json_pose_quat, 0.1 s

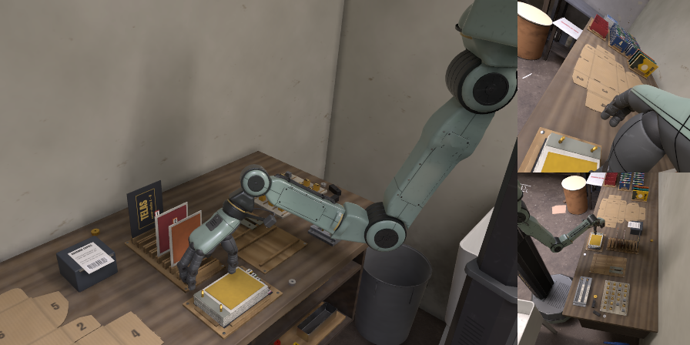R 364 489 113, -1 2 -100, 9 100 2, 93, tips 20 2 149, 31 115 150, 8 112 150, -13 48 80. Base. Camera -426 928 899, 71 -51 -48, -57 -82 3
{"arm": {"position": [0.364, 0.489, 0.113], "rotation": [0.004, -0.046, -0.999, -0.010], "gripper": 0.093, "thumb": [0.020, 0.002, 0.149], "index": [0.031, 0.115, 0.150], "middle": [0.008, 0.112, 0.150], "ring": [-0.013, 0.048, 0.080]}, "base": [0.000, 0.000, 0.000]}

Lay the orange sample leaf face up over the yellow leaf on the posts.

{"arm": {"position": [0.377, 0.486, 0.125], "rotation": [0.009, -0.089, -0.996, -0.001], "gripper": 0.074, "thumb": [0.020, 0.013, 0.149], "index": [0.031, 0.104, 0.150], "middle": [0.008, 0.101, 0.150]}}
